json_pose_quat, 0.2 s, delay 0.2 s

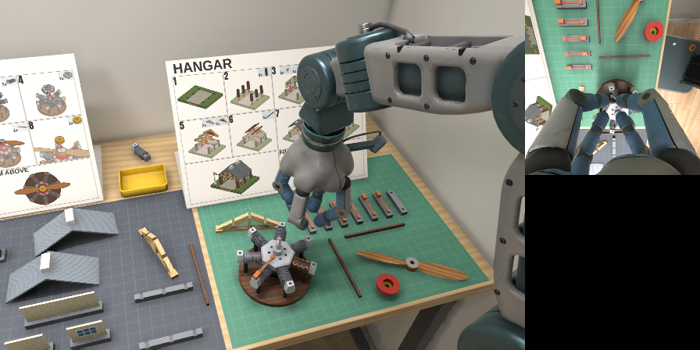R 527 80 144, 1 0 -100, -82 57 -1, 23, tips 0 -21 158, 21 0 157, 0 21 157, -22 0 157. Base. Camera 48 234 688, 72 -11 -68, -10 -99 5
{"arm": {"position": [0.527, 0.080, 0.144], "rotation": [0.004, -0.464, 0.886, -0.004], "gripper": 0.023, "thumb": [0.000, -0.021, 0.158], "index": [0.021, 0.000, 0.157], "middle": [0.000, 0.021, 0.157], "ring": [-0.022, 0.000, 0.157]}, "base": [0.000, 0.000, 0.000]}

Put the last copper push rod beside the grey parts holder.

{"arm": {"position": [0.465, 0.160, 0.129], "rotation": [-0.001, -0.708, 0.706, -0.001], "thumb": [0.000, -0.022, 0.157], "index": [0.022, 0.000, 0.157], "ring": [-0.022, 0.000, 0.158]}}
